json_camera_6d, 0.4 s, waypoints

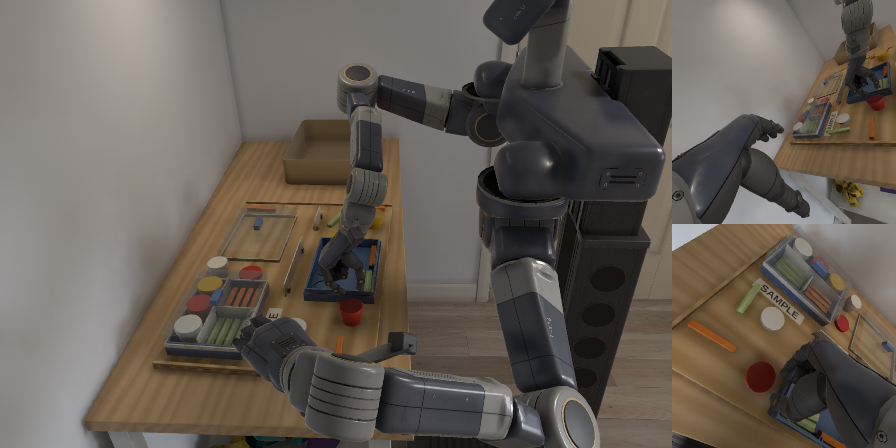R 30 135 1131, 37 81 45, -92 26 30, 14, tips 15 26 124, 15 68 126, 6 43 74, -10 40 66, -21 39 60. L -69 197 718, -16 60 78, 51 73 -46, 96, tips 15 12 123, 21 -106 124, 4 -106 125, -13 -107 122, -28 -104 102. Base. Camera 788, -6 -85 -52
{"right": {"position": [0.030, 0.135, 1.131], "rotation": [-0.123, 0.526, -0.842, -0.919, 0.260, 0.296], "gripper": 0.014, "thumb": [0.015, 0.026, 0.124], "index": [0.015, 0.068, 0.126], "middle": [0.006, 0.043, 0.074], "ring": [-0.010, 0.040, 0.066], "little": [-0.021, 0.039, 0.060]}, "left": {"position": [-0.069, 0.197, 0.718], "rotation": [0.848, -0.323, 0.420, 0.506, 0.728, -0.462], "gripper": 0.096, "thumb": [0.015, 0.012, 0.123], "index": [0.021, -0.106, 0.124], "middle": [0.004, -0.106, 0.125], "ring": [-0.013, -0.107, 0.122], "little": [-0.028, -0.104, 0.102]}, "base": [0.000, 0.000, 0.000]}

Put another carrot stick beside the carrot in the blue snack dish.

{"right": {"position": [0.006, 0.197, 1.045], "rotation": [-0.101, 0.526, -0.844, -0.987, 0.052, 0.151], "gripper": 0.014, "thumb": [0.015, 0.026, 0.124], "index": [0.015, 0.068, 0.126], "middle": [0.006, 0.043, 0.073], "ring": [-0.010, 0.040, 0.066], "little": [-0.021, 0.039, 0.059]}, "left": {"position": [-0.069, 0.197, 0.718], "rotation": [0.848, -0.323, 0.420, 0.506, 0.729, -0.462], "gripper": 0.096, "thumb": [0.015, 0.012, 0.123], "index": [0.021, -0.106, 0.124], "middle": [0.004, -0.106, 0.125], "ring": [-0.013, -0.107, 0.122], "little": [-0.028, -0.104, 0.102]}, "base": [0.000, 0.000, 0.000]}
